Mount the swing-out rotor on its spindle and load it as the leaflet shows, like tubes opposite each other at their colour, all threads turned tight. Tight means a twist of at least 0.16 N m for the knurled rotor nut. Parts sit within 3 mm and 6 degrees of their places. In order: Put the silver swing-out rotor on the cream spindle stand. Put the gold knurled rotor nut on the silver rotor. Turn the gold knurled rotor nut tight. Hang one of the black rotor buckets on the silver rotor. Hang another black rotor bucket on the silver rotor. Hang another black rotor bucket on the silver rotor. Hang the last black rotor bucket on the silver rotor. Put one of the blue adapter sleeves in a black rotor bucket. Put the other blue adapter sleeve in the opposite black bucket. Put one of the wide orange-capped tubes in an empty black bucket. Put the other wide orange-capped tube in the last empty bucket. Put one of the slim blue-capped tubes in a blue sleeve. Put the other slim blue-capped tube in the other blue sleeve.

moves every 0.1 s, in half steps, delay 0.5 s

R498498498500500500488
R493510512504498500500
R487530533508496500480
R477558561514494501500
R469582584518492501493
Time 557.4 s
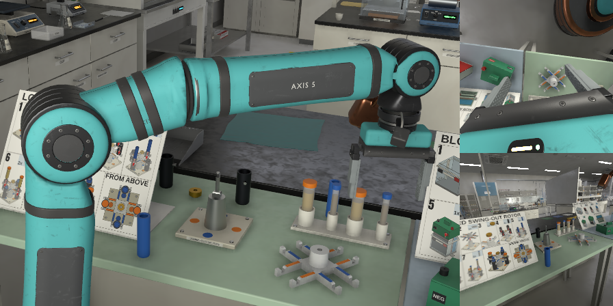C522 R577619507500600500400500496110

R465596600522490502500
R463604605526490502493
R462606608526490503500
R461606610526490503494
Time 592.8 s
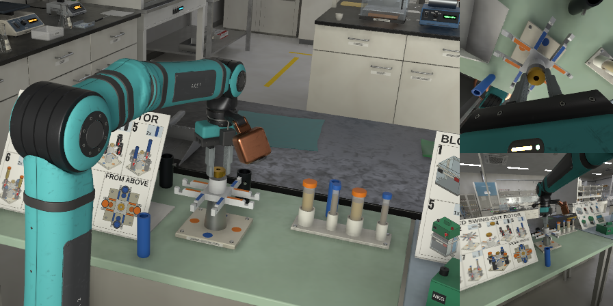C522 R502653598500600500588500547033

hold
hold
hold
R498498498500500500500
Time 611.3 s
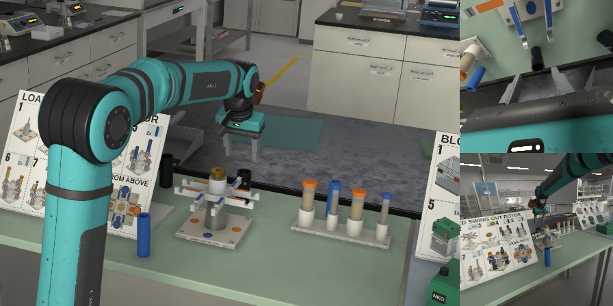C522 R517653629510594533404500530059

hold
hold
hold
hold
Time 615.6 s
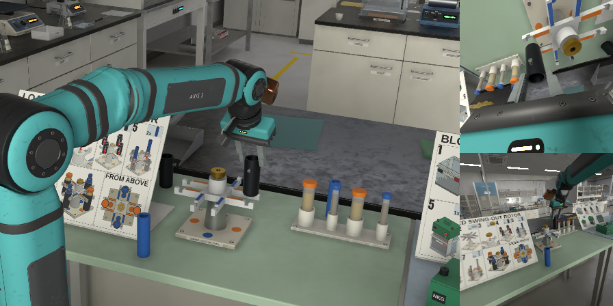C522 R522641592517590540409500541037

R499562496
R498562499
R498560499
R498550499
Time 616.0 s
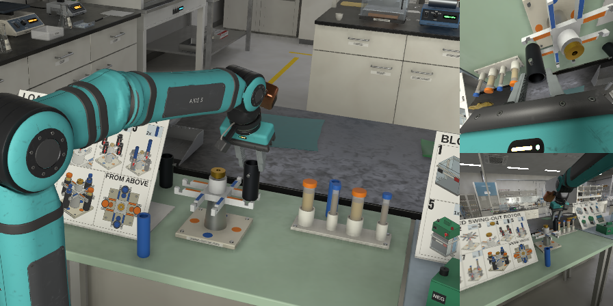C522 R522645592517590540409500541037

R499538496
R499522496
hold
R498502499
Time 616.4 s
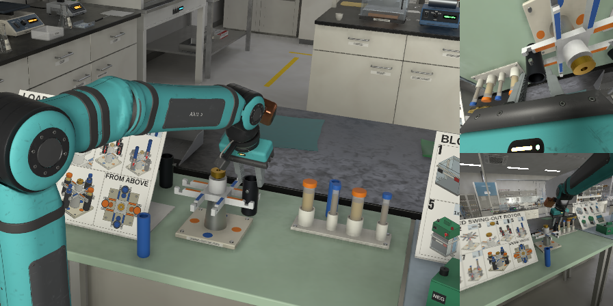C522 R522655592517590540409500541037

hold
hold
hold
hold
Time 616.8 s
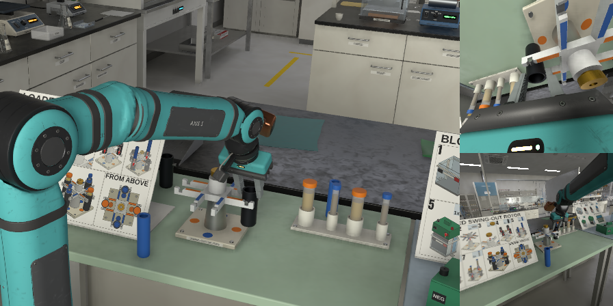C522 R522662592518590540409500541037

hold
hold
R498498499500500500517
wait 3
R499496498
R499492498
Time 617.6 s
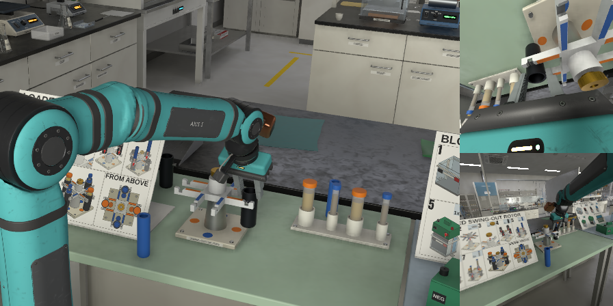C522 R522662592518590540409500541037

R499482502
R496466509500496500500
R492458536498488501503
R485458571496478501500
R479470605496470501500
R475480627494466501500
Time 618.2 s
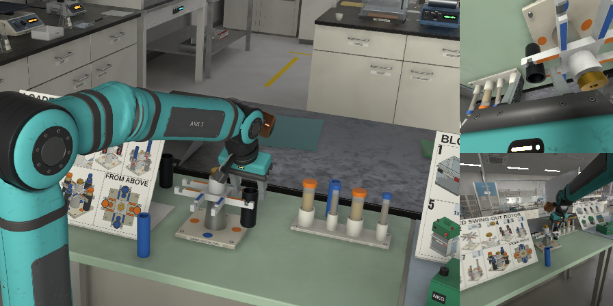C522 R522662592518590540409500541054

R470488636495464503500
R465492639494462503500
R454494636496462502503
R439496630496462500500
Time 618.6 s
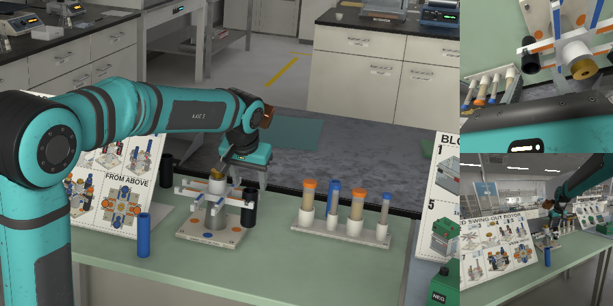C522 R521657597515590540407500536057

R423496621496460500500
R406496608494460500500
R391496594494460499500
R378496577494462499500
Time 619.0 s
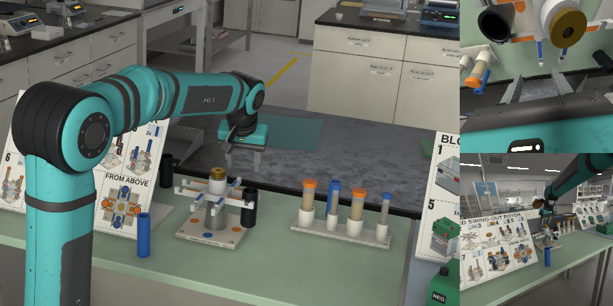C522 R518655614508592539402500520057

R369496564496462501500
R365500553496464501500
R367506546496464501500
R371516539496464499500
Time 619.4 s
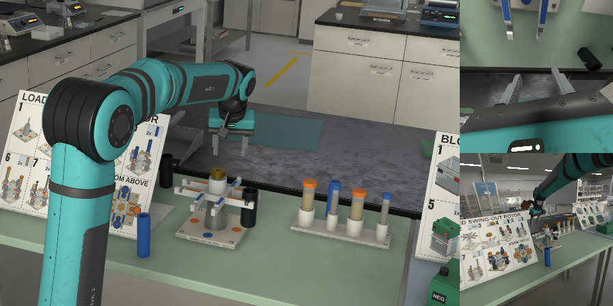C522 R509654635500593537400500499060

R390530533496468498500
R417544523496472498500
R446542513497480501500
R471530507497488501500
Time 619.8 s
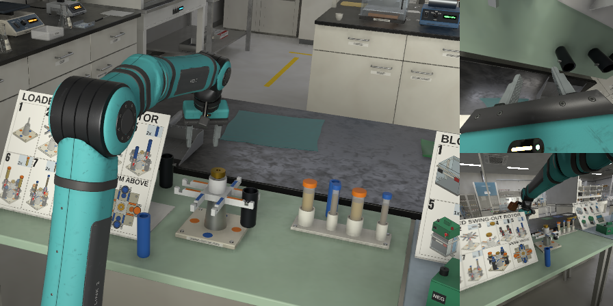C522 R490654647493594533402501479060

hold
hold
hold
R498498496
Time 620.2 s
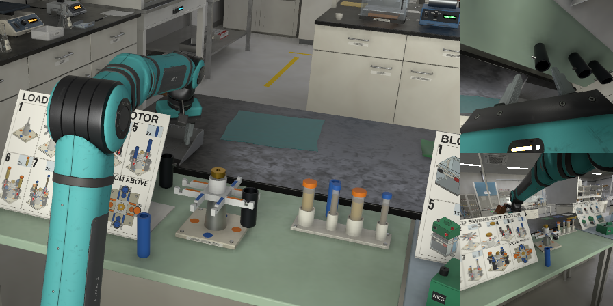C522 R470659654489595528409501459060

hold
R498506499
R499520502
R498534503500498500500
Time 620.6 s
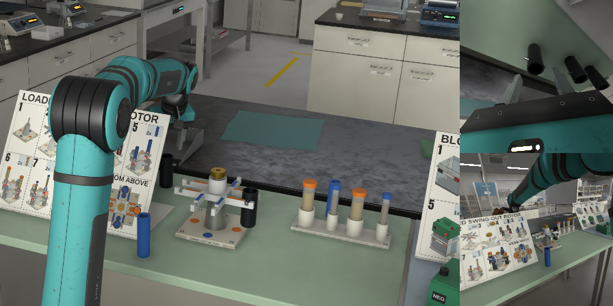C522 R466663655487596526411500455060

R498542503
R497534501
R498522499
hold
hold
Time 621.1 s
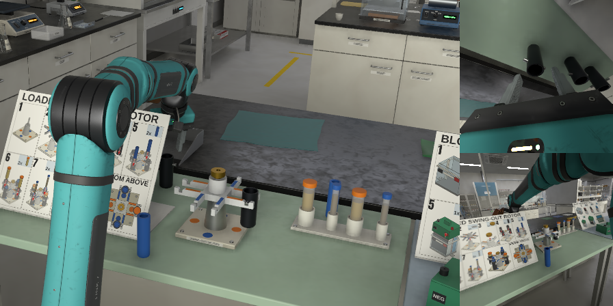C522 R466665656487596526411500455060

R498498499500500500470
hold
hold
hold
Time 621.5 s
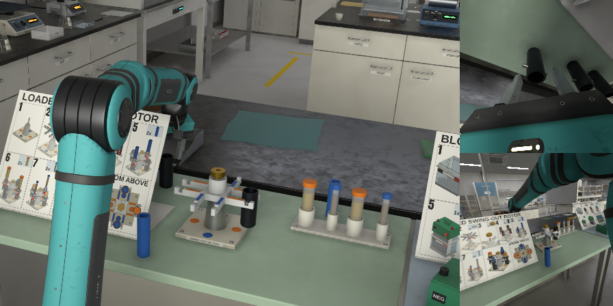C522 R466670656486596526411500454060

hold
R498498499500500500492
hold
hold
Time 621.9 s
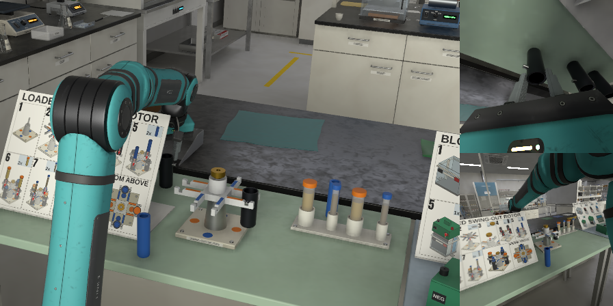C522 R466670656486596526411500454037

R503472495
R510444488
R532416468
R553402446
R574402429503502499500
R587410416
R596420409500502500500
R601428405
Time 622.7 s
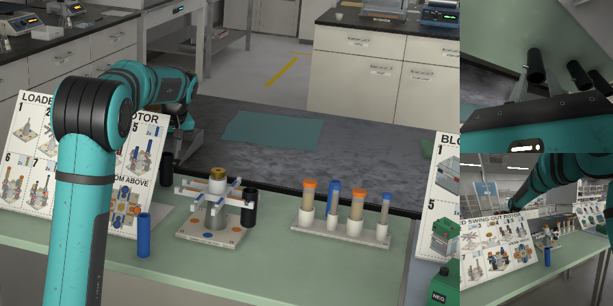C522 R466668656486596526411500454036

R601434405
R600440405498502499500
R599448404
R595462409
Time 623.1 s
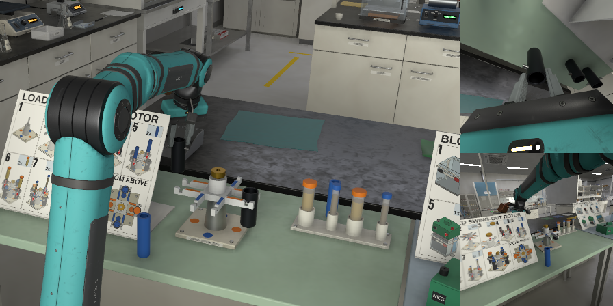C522 R476653647486595527411500454036

R580488420
R561512439
R538518462
hold
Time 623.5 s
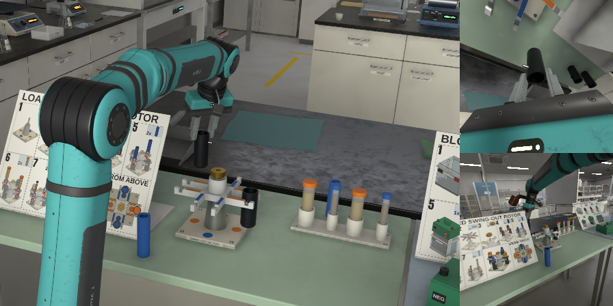C522 R490644634486595527411500455036

R506504490
hold
hold
hold
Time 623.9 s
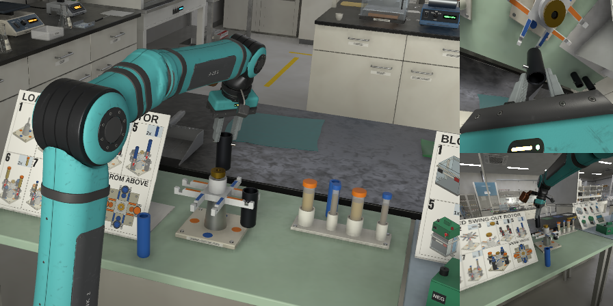C522 R505639621486595527411500455036

R498508499500502500500
R498520499
R498538499
R498550499500502500500
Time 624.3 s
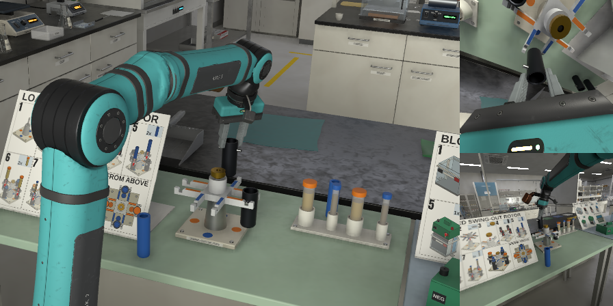C522 R508642617487596526411500455036

R497560498
R497562498
R498562496
R499558497
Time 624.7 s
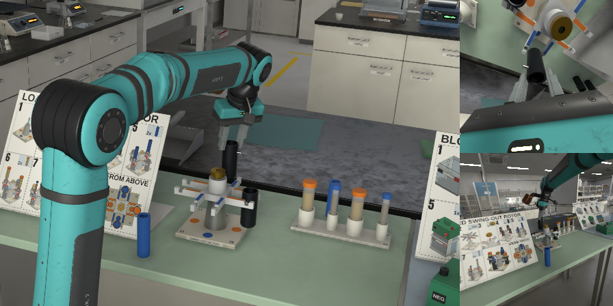C522 R508644617487596526410500456036

R499548497
R498536499
hold
R497510498
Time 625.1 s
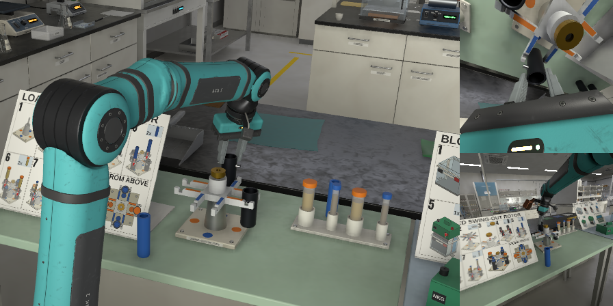C522 R508653618487596526410500457036

hold
R499498497
hold
R499496497
